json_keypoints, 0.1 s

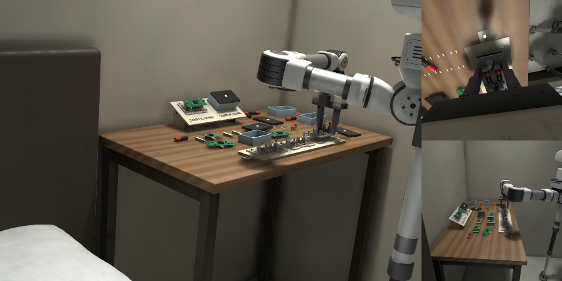R 604 -202 46, -1 0 -100, -100 0 1, 45. Base. Camera -402 1391 480, 67 -70 -27, -70 -71 9
{"arm": {"points": [605.3, -201.9, 166.4, 636.3, -201.8, 46.0, 571.4, -201.8, 46.8]}, "base": [0.0, 0.0, 0.000]}

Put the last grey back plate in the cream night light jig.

{"arm": {"points": [605.2, -202.0, 162.4, 633.9, -200.9, 42.3, 575.0, -201.4, 42.6]}}
